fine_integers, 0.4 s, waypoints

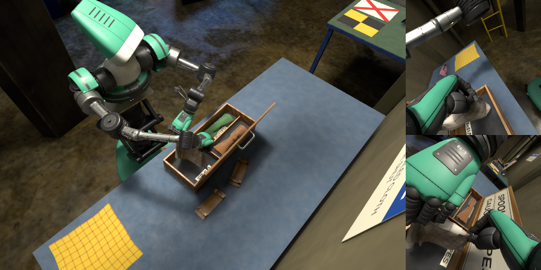R 610 23 1037, 3 0 -100, -11 99 0, 0, tips 17 42 125, 22 53 127, 5 44 123, -12 47 121, -28 49 109. L 472 6 1037, -4 -1 -100, -12 99 0, 0, tips 12 -59 117, 20 -51 122, 3 -65 124, -12 -58 121, -27 -60 109. Base. Camera 1064 -425 2069, -40 40 -82, 69 73 2
61014,2273,103748,-1678,31025,8,0,1705,4249,12477,2192,5321,12653,467,4446,12339,-1212,4725,12139,-2759,4917,10939,47226,567,103718,1917,-30997,89,0,1159,-5907,11719,2040,-5060,12193,279,-6531,12432,-1245,-5778,12116,-2737,-5995,10921,0,0,0

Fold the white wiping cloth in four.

60553,2267,107582,-957,31366,-34,0,2105,8215,10107,1833,2682,11369,480,3753,11838,-1212,4733,12145,-2704,4941,10930,46722,550,107529,1911,-30990,80,0,1970,-7733,10497,1982,-4031,11689,392,-5606,12113,-1247,-5817,12119,-2744,-5989,10922,2,-2,0
